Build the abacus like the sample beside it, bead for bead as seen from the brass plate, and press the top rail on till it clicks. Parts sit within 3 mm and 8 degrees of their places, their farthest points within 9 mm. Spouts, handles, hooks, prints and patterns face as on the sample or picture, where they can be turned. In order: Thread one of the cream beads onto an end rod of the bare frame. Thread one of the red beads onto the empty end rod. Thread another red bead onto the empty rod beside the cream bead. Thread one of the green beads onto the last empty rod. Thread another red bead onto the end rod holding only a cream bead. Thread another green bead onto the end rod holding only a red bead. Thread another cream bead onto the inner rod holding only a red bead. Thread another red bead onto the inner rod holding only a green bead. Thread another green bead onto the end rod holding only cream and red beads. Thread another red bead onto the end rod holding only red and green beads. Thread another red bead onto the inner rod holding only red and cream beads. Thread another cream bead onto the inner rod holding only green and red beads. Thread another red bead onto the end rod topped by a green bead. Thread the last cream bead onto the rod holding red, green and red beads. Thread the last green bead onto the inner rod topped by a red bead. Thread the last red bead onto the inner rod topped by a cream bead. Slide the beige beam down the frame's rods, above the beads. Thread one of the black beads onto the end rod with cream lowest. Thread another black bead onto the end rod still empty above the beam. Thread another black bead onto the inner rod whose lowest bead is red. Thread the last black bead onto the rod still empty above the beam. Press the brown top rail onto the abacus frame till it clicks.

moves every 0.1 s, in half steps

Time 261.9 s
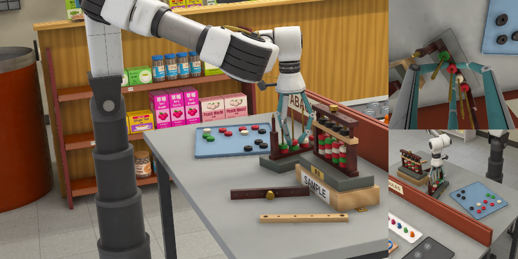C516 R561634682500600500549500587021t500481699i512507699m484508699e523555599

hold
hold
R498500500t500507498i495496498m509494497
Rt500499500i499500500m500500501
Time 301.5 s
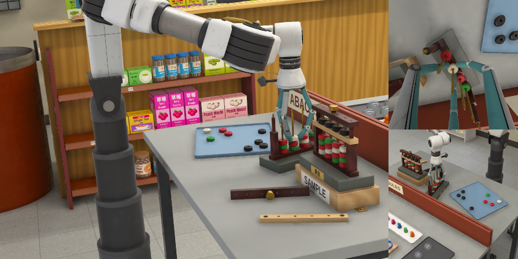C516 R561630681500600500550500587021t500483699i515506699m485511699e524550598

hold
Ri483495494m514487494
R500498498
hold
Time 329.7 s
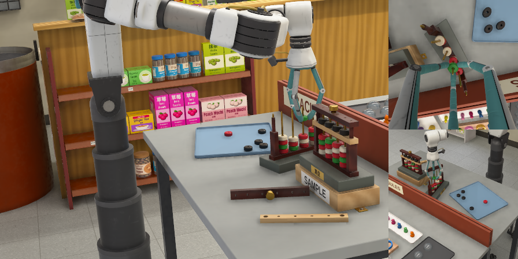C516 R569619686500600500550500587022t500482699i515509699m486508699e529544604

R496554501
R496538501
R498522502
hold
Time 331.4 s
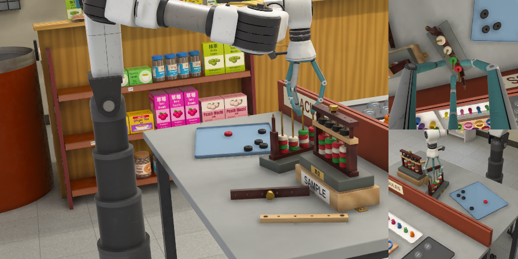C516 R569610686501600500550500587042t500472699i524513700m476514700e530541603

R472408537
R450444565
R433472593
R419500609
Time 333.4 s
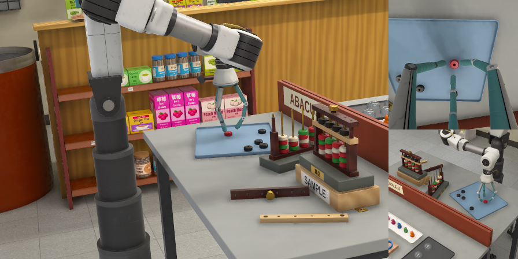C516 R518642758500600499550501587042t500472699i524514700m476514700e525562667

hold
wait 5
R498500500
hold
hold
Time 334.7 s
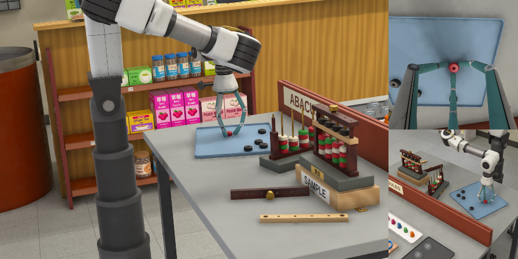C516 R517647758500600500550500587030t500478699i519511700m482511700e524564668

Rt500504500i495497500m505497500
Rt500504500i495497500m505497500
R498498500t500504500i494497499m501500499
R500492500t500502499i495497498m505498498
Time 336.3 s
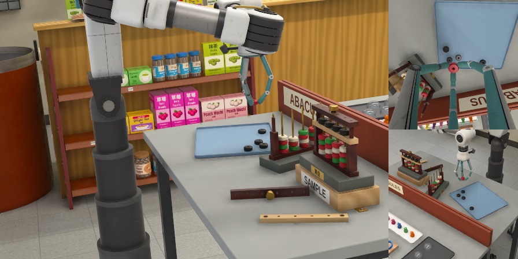C516 R537612723500600500550500587022t500483698i516509700m486508699e536546631

R567452383
R567460381
R568470379e479466392
R569478381
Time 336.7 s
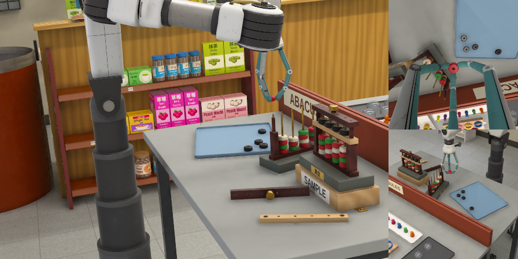C516 R549605703500600500550500587022t500483698i516509700m486508699e533541613

R564488388
R556498399
R542502424
R530504448
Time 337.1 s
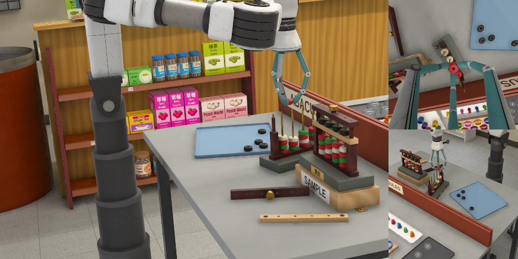C516 R560604683500600500550500587022t500483698i516509700m486508699e528538599

R516502473
Rt500511497i481491493m519491493
hold
hold
R496502503
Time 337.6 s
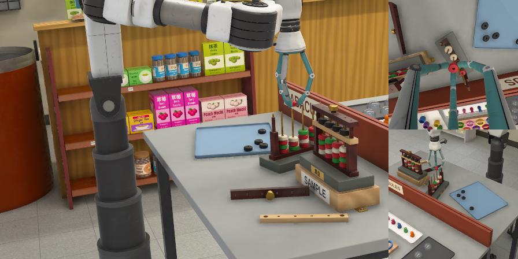C516 R561605681500600500550500587022t500483698i516509700m486508699e527538596

R496508503
R496516501
R496520501
R496530501
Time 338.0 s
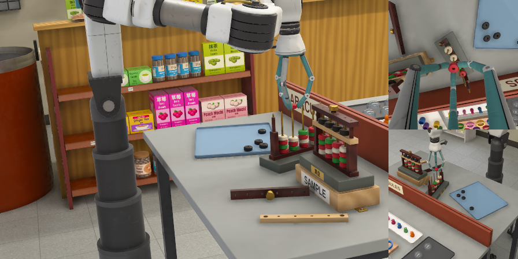C516 R561607681500600500550500587022t500483698i516509700m486508699e527539596

R496540503
R496556503
R498568502
R498572500
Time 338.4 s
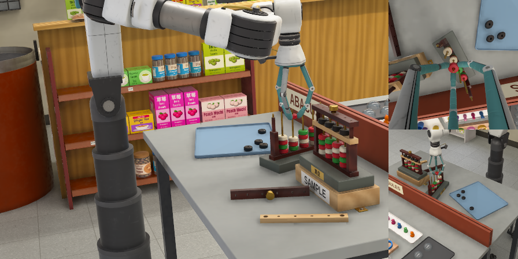C516 R561616681500600500550500587022t500483698i516509700m486508699e526543597

R498568500
R496554501e494518499
R498540500
hold
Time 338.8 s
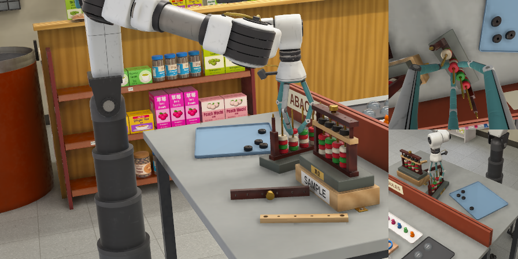C516 R561625681500600500550500587022t500483698i516509700m486508699e525547597

R496510501i480491492
hold
hold
hold
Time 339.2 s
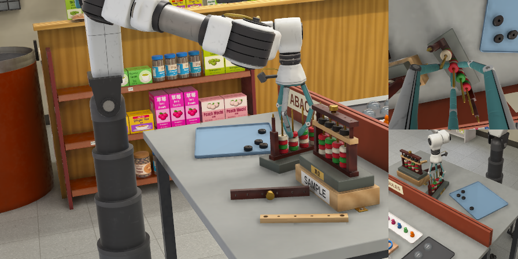C516 R561627681500600500550500587022t500483698i516510699m485508699e525547597

R498498502t500508498i485493495m514493495
R498500502t500503499i495498498m505498498
Rt500499500i501500500m499500500
Rt500499500i501501500m499501500
R498494502t500498500i501501500m499501500
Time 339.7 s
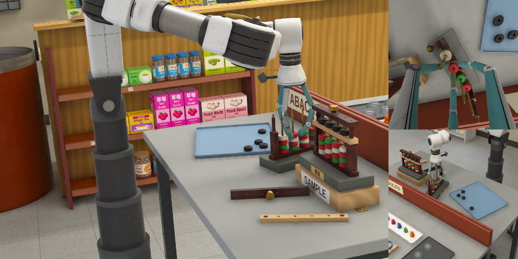C516 R561628681500600500550500587026t500481699i518511700m483509700e525548597

R496482501t500498500i502501500m499501500
R496454503t500494500i505502500m495503500
R498424500t500492501i507504500m492504500
R498396502t500493501i505503500m493504500
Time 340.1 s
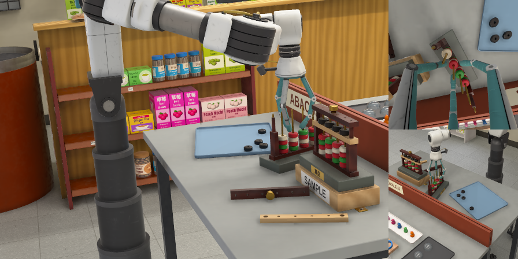C516 R561620681501600500550500587040t500474699i524514700m477513700e525545597

R498384498
R489396486
R479420463
R467452429500506502500
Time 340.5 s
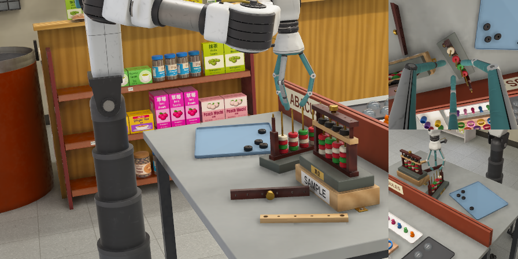C516 R559604677501600500550500587045t500472700i525515700m475515700e526538594

R460478399500514502500
R457500378500520502500e424482389
R455516370500524500500e411480385
R458528365498528500500e404482391
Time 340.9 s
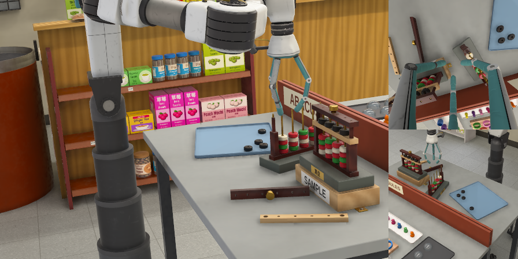C516 R554604660500600500558500582045t500472700i525515700m475515700e515535577

R465534366498532500500
R471540367498532500500
R475544368500534500500
R481550369500534500500
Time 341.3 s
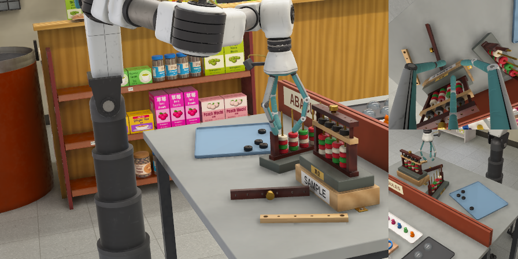C516 R548610637500600500572500569045t500472700i525515700m475515700e498532561

R486554371500534500500
R492558371498532500500
R498562372498532500500
R505566373498530500500
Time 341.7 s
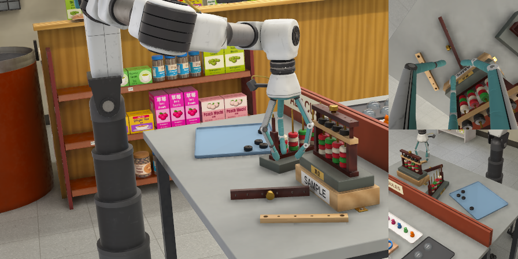C516 R547622613500600500585500552045t500472700i525515700m475515700e483529552

R509568377500528500500
R516572380500522498500
R518574383500518498500
R516572394
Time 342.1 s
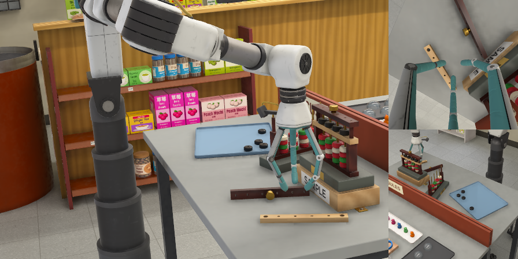C516 R549633595500600500591500542045t500472700i525515700m475515700e476527549

R513564409
R508548432
R502532453
R498516476
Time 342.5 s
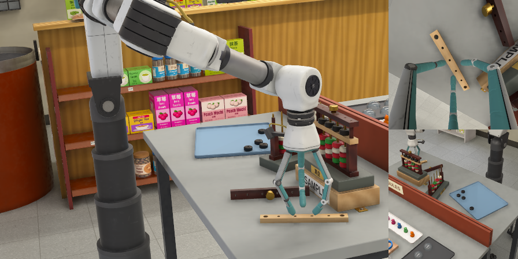C516 R551643581500600500592500540045t500472700i525515700m475515700e475528549

R496506490
hold
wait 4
R499496504
hold
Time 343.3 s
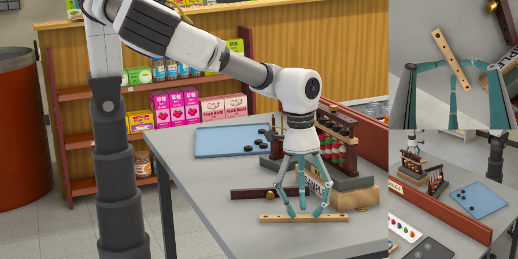C516 R551643580500600500592500540045t500472700i525515700m475515700e475528549

hold
hold
R496512501
R496524501
R496526501
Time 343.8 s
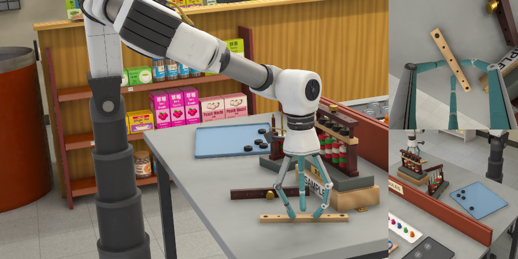C516 R551645580500600500592500540045t500472700i525515700m475515700e475529549

hold
hold
hold
hold
Ri492495499
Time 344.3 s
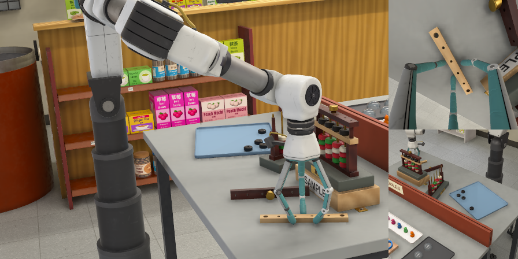C516 R551647580500600500592500540045t500472700i525515700m475515700e476530550

hold
Ri492495499
Ri492495499
Ri492495499
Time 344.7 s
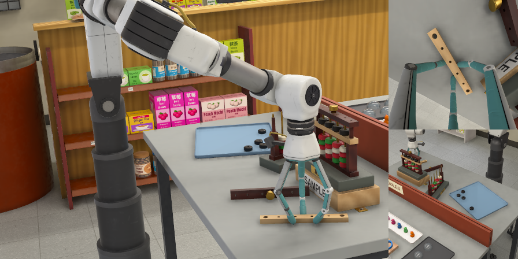C516 R551647580500600500592500540038t500472700i516509699m474514700e476530550

Ri492495499
Rm502501500
hold
Ri494497498
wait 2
R496494503
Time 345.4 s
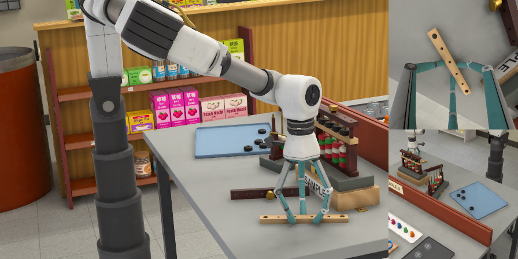C516 R551647580500600500592500540037t500471700i514508700m473514700e476529550

R496488503
R496472503
R496452503
R491422508
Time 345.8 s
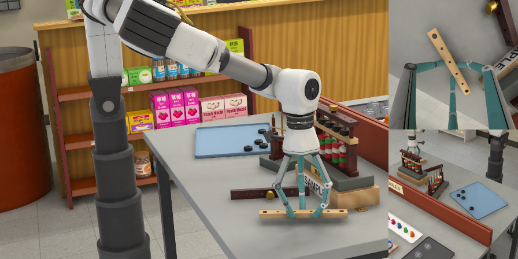C516 R551643580500600500592500540037t500471700i514508700m473514700e475528549

R482400515
R466390536500496500500
R449394559500490500500
R442414589500482502500
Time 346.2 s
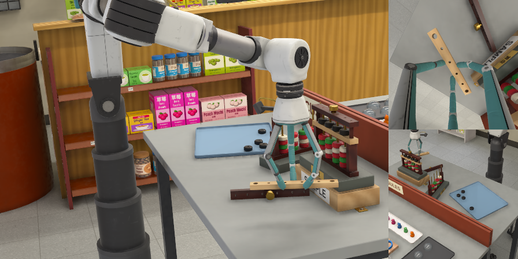C516 R547627585501600500591499542037t500471700i514508700m473514700e469522547

R442436611500474502500
R453452626500468502500
R464462634500462500500
R477462638500460500500
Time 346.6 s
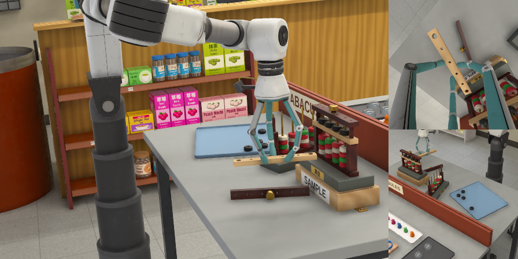C516 R538617607501600500581500559037t500471700i514508700m473514700e470523547

R486464640500458502500e580532531
R498460640500458502500e592534541
R508458641500458500500
R518456637500460500500
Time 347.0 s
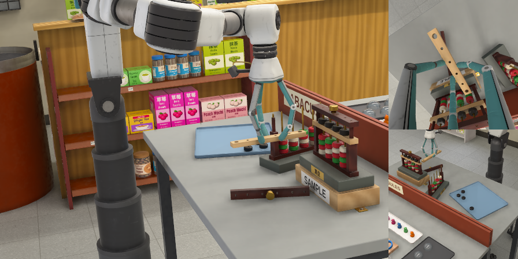C516 R538612627500600500567500575037t500471700i514508700m473514700e486529554

R523456636500464500500
R531456635500468502500
R539456633500474500500
R545460632502482500500
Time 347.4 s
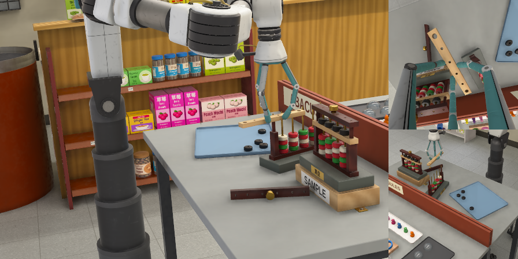C516 R545604652500600499549501587037t500471700i514508700m473514700e505534568

R553464629e592508600
R560472626e588502609
R569480620
R571496605
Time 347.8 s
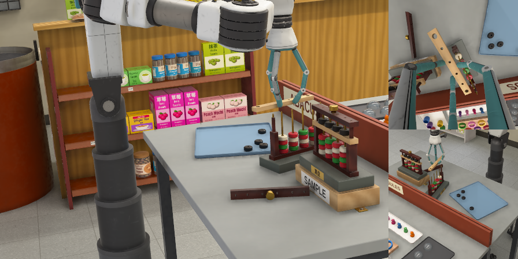C516 R556600673499600500547500588037t500471700i514508700m473514700e522536586

R566510588
R551518560
R535518539
R520512519
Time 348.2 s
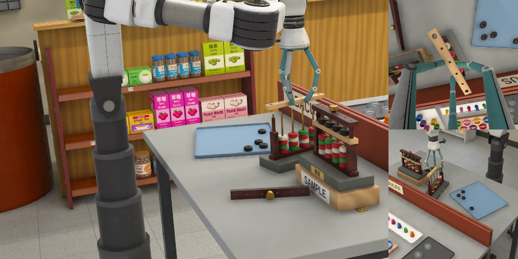C516 R565603683499600500547500588037t500471700i514508700m473514700e529538599

hold
hold
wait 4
R496498501
hold
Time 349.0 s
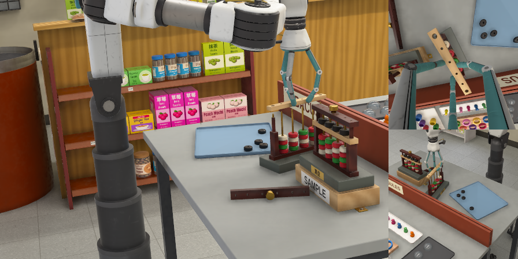C516 R565604684500600500547500588037t500471700i514508700m473514700e529538600

hold
R498500500
R498504500500498498500
R498508500
R496510501
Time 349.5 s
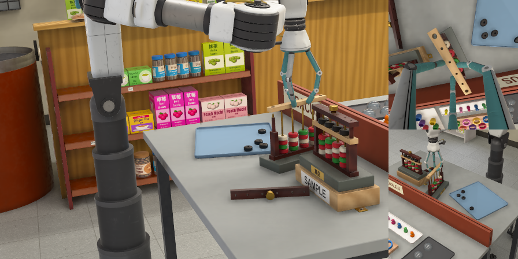C516 R565605683501600500547499588037t500471700i514508700m473514700e529539599

R496510501
R496510501
R498510502
R498512502
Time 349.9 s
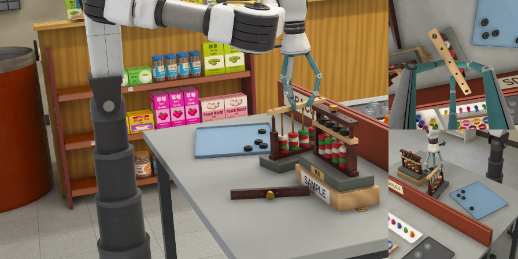C516 R565607683501600500547499588037t500471700i514508700m473514700e528540599

R498512502
hold
hold
hold
